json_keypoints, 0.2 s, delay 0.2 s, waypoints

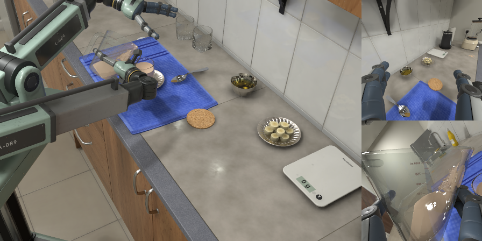R 198 523 1052, -76 65 -8, 55 57 -61, 106, tips 0 -63 146, 12 62 147, -12 59 147. L 382 558 1196, 95 -9 -29, -12 -99 -8, 126, tips 0 75 145, 12 -74 147, -12 -74 147. Camera 732 -617 1864, -18 73 -67, 97 25 2
{"right": {"points": [288.8, 445.2, 1061.6, 163.0, 486.8, 1090.2, 232.8, 559.1, 1013.8], "thumb": [0.0, -63.1, 145.9], "index": [11.5, 61.8, 147.0], "middle": [-11.5, 58.7, 146.8]}, "left": {"points": [267.8, 568.9, 1230.8, 373.4, 485.8, 1189.8, 390.9, 630.3, 1202.2], "thumb": [0.0, 75.2, 145.4], "index": [11.5, -74.1, 146.5], "middle": [-11.5, -74.1, 146.5]}}

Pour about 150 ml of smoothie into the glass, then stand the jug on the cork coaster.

{"right": {"points": [286.3, 439.6, 1070.8, 161.8, 482.6, 1083.8, 231.8, 555.1, 1036.0], "thumb": [0.0, -30.8, 147.0], "index": [11.5, 32.1, 149.0], "middle": [-11.5, 25.9, 146.7]}, "left": {"points": [267.8, 568.1, 1231.1, 373.4, 485.0, 1190.0, 390.9, 629.6, 1202.5]}}
